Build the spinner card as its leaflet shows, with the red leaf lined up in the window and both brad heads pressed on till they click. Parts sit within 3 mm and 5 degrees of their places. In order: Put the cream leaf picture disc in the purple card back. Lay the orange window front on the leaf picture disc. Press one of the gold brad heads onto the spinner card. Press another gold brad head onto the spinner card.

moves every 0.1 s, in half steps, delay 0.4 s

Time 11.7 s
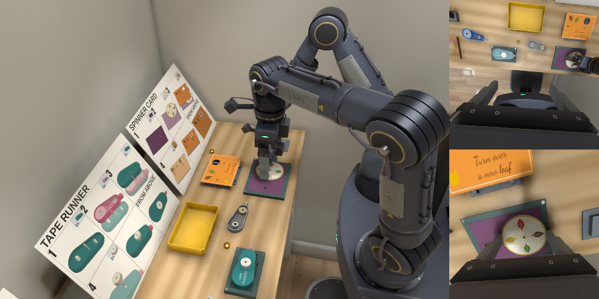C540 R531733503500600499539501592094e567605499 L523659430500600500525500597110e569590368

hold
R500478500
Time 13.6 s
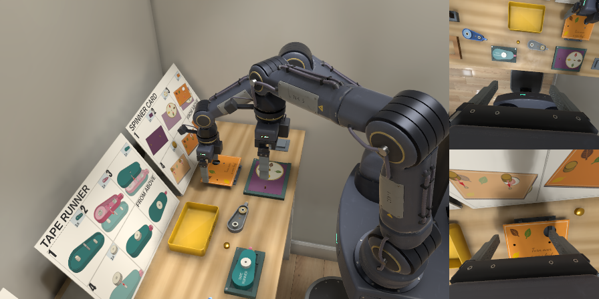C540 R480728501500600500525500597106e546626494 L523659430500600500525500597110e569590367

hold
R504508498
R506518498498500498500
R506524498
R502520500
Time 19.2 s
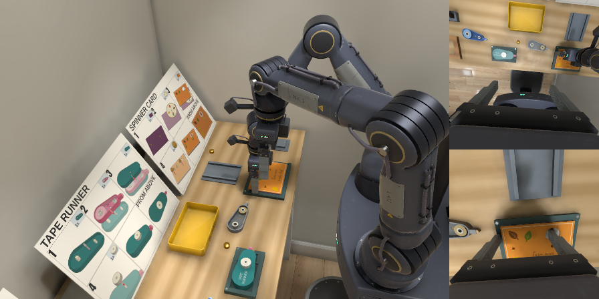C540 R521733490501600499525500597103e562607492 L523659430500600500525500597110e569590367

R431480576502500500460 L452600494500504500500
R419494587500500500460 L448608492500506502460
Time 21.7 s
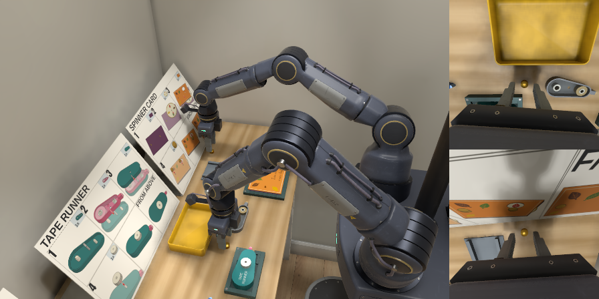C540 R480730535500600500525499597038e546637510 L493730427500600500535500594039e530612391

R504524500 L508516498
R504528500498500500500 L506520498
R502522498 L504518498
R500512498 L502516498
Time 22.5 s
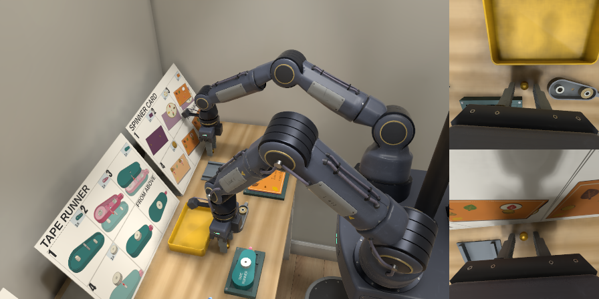C540 R480736535500600500525500597038e545640511 L494734427500600500535500594039e529614392

R502498498500500502462 L502498498500500500462
hold
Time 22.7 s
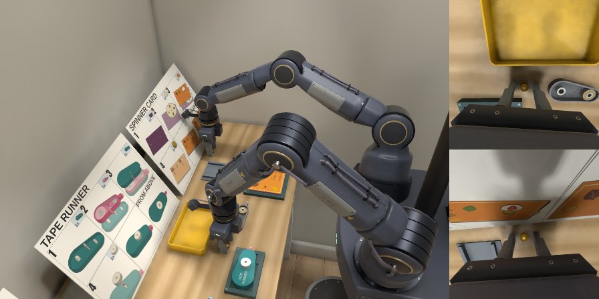C540 R480736535500600500525500597038e545640511 L494736427500600500535500594039e528615393

hold
hold
hold
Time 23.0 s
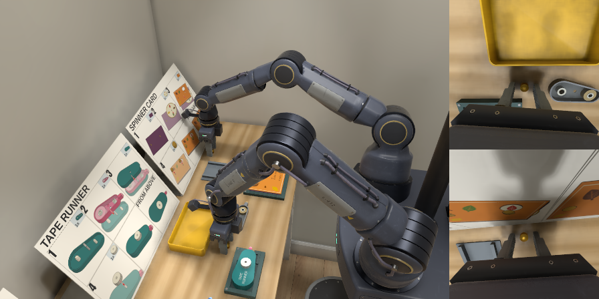C540 R480736535500600500525500597038e545640511 L494736427500600500535500594039e528615393

hold
hold
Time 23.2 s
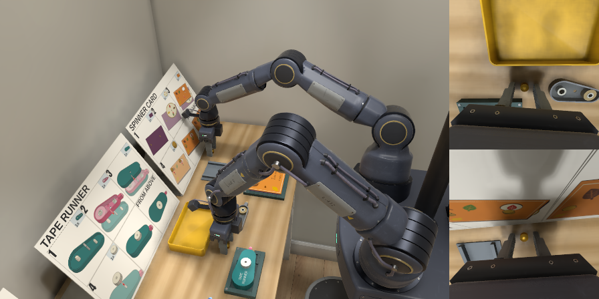C540 R480736535499600500525501597038e545640512 L494736427500600500535500594039e528615393

hold
hold
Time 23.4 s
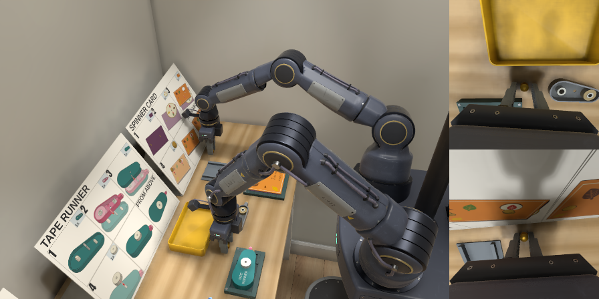C540 R480736535499600499525501597017e545640512 L494736427500600500535500594025e528615393

hold
R502478498 L502482500
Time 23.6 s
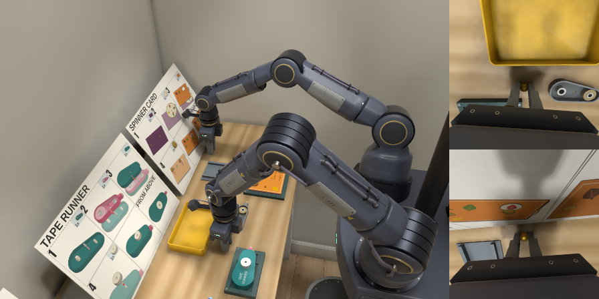C540 R480736535499600499525501597017e545640512 L494736427500600500535500594017e528615393

R508460494 L506464502
R535450479 L522450511500496502500
R563458462 L541452521500492500500
R590470447 L561452536500488500500
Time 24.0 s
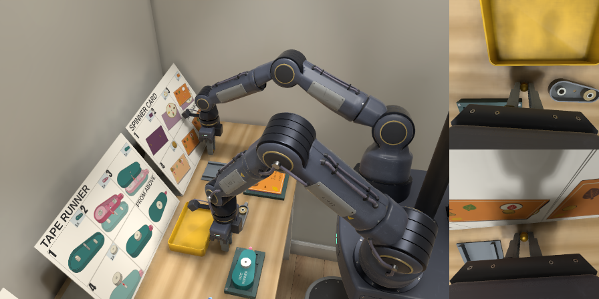C540 R480736535500600499525501597017e545640512 L494736427500600500535500594017e528615393

R602484439500500498500 L569460540500486500500
R610490432 L569462540500490500500
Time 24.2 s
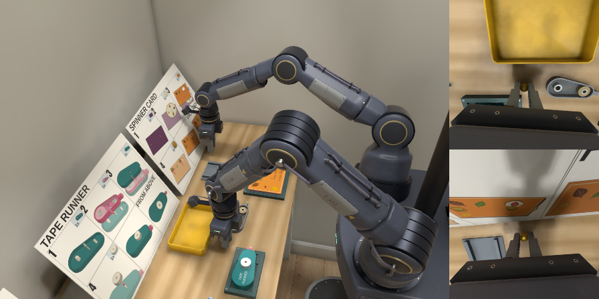C540 R481731534499600500525501597017e546637511 L495731427500600500535500594017e530613392

R610492430 L557466534
R610494432500500498500 L543472525500498500500
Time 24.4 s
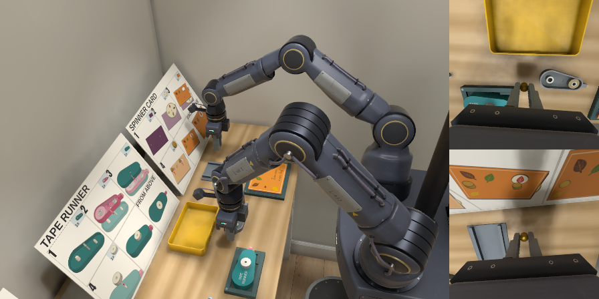C540 R488727530499600500525501597017e551628510 L500726430500600500531500595017e534609392

R608494434 L531480517
R602496437 L518488511
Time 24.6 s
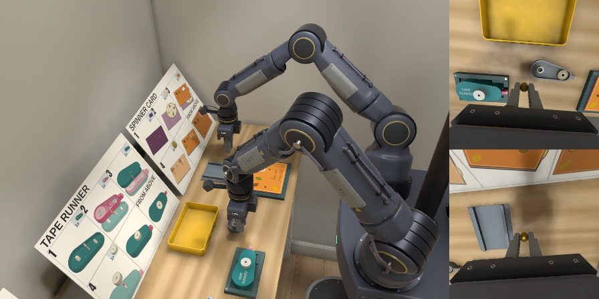C540 R499726523499600500525500597017e556619508 L507722434499600500526500596017e539605394

R586500447500500498500 L506494502
R555514466
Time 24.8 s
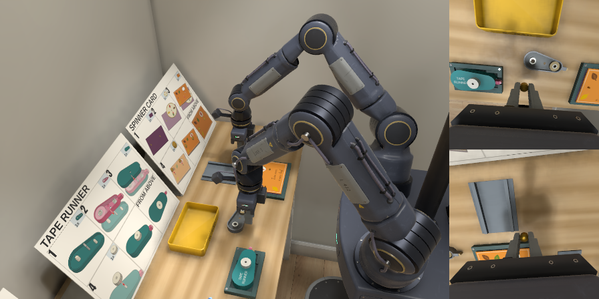C540 R510725516499600500525500597017e563611505 L512719438499600500526500597017e543602395

R527524483
R510520494
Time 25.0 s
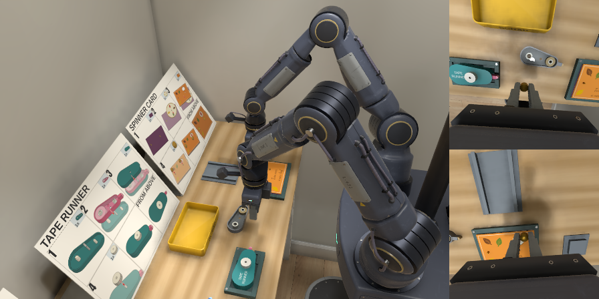C540 R522725509499600500525500597017e569605503 L515717439499600500525500597017e546601396

hold
hold
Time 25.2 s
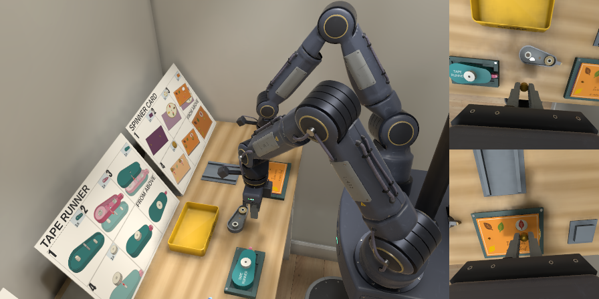C540 R530725504500600500525500597017e573602500 L515717440499600500525500597017e546601396

hold
hold
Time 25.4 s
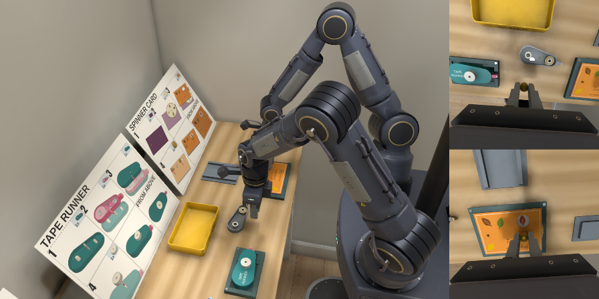C540 R532728503501600500525500597017e572602500 L515717440499600500525500597017e546601396

hold
hold
R500502498
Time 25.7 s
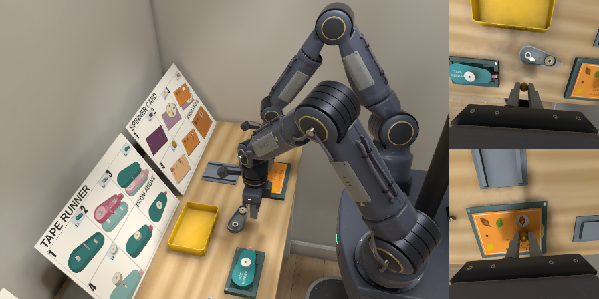C540 R532729503500600500525500597017e571602500 L515717440499600500525500597017e546601396

R500504498
R500508498
R500508498
R500510498
R500508498
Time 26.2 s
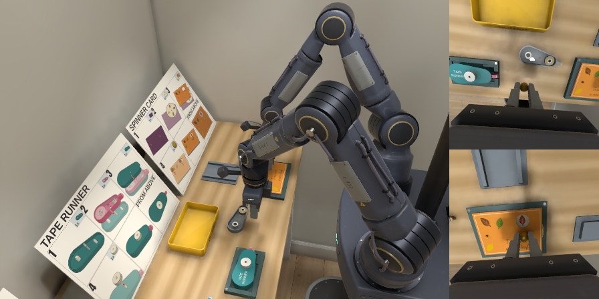C540 R532729503500600500525500597017e571602500 L515717440499600500525500597017e546601396

R502508500
R502508500
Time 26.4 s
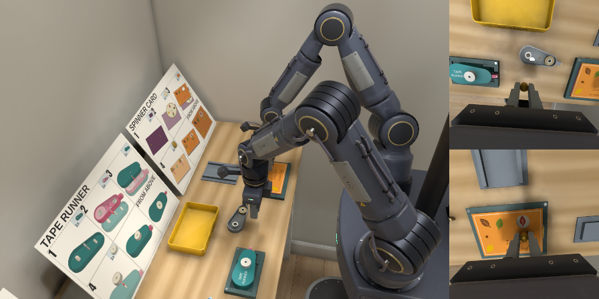C540 R531730503500600500525500597017e571603500 L515717440499600500525500597017e546601396

R502510500
R502514500
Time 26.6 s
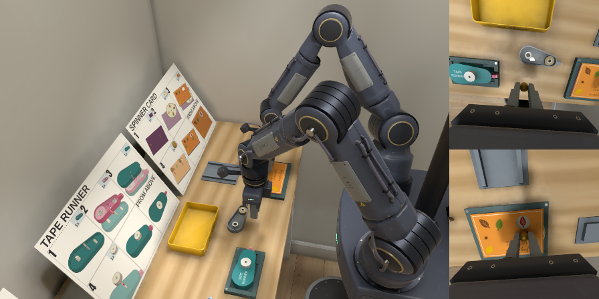C540 R531731503501600500525500597017e570604500 L515717440499600500525500597017e546601396

R500500500
R502498500
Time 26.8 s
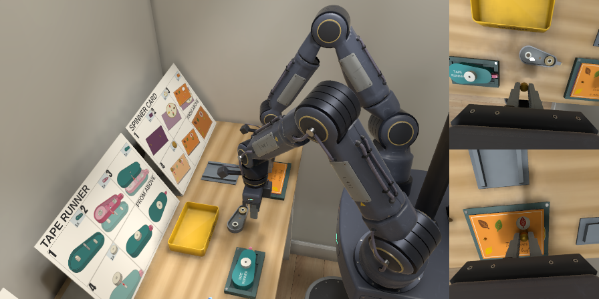C540 R531731503500600500525500597017e569604500 L515717440499600500525500597017e546601396

hold
hold
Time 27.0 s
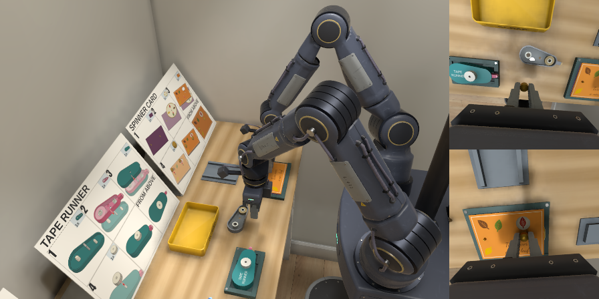C540 R531732503500600500525500597017e569604500 L515717440499600500525500597017e546601396

hold
hold
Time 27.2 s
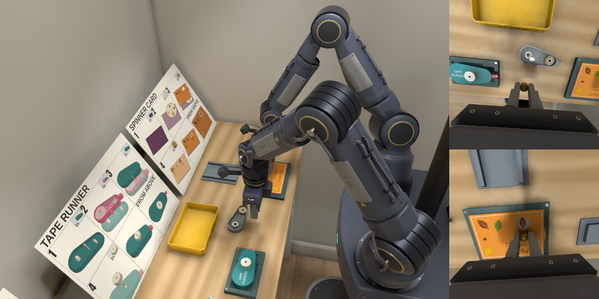C540 R531732503500600500525500597017e569604500 L515717440499600500525500597017e546601396

R502500498500500500513
hold
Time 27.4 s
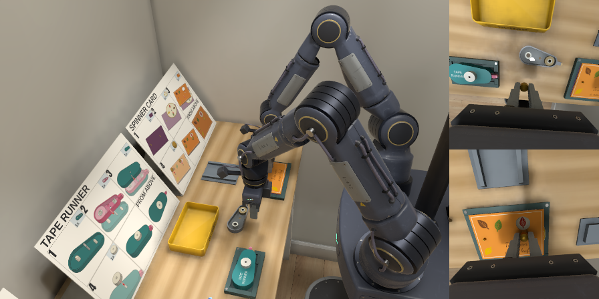C540 R531732503500600500525500597017e569604500 L515717440499600500525500597017e546601396

hold
hold
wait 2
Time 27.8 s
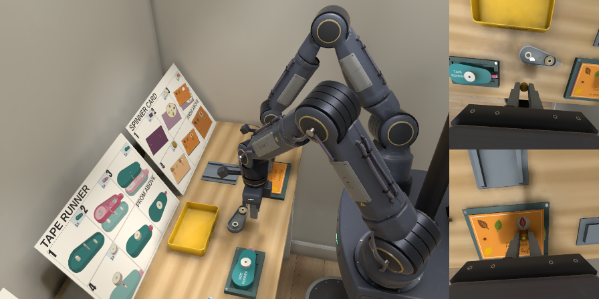C540 R531732503500600500525500597017e569604500 L515717440499600500525500597017e546601396

R502496500 L502498500
R502482500 L506502514
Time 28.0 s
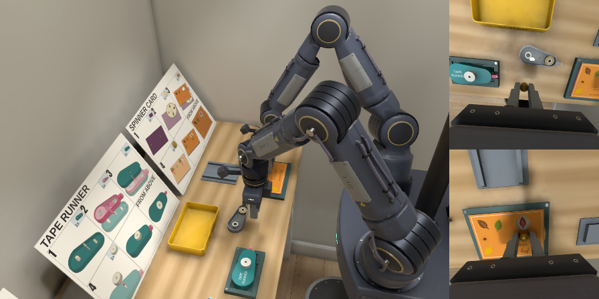C540 R531732503500600500525500597030e569604500 L515717440499600500525500597017e546601396

R502462500 L513506536
R508440514 L520510567
R517428537500500500540 L525514595
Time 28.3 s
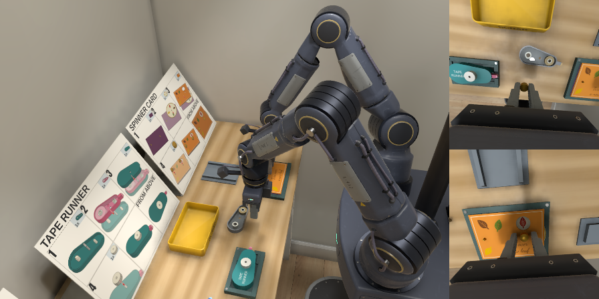C540 R531732503500600500525500597030e569604500 L515717440499600500525500597017e546601396

R532430567500500500540 L530518615
R543438593500500500540 L534520625
